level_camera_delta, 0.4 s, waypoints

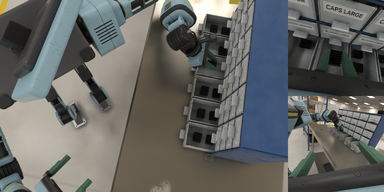R -204 816 -12, 67 7 74, 69 -41 -60, 110. L 281 913 393, 72 67 -16, -22 0 -98, 29. Camera 1012, 1 96 27, 100 -1 0

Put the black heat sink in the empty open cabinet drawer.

R500500500 L506501501500500500490
